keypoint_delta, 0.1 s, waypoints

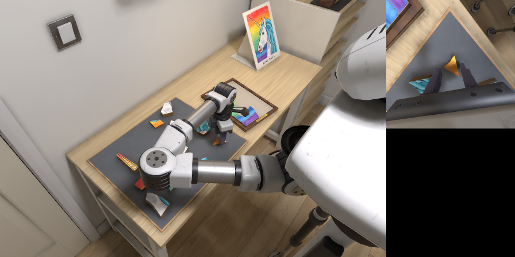R 107 799 675, 0 100 0, 28 0 -96, 44. Base. Camera 842, 0 74 67, 100 0 0

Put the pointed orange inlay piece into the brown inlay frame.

R500514501500500498499499498 B500500500
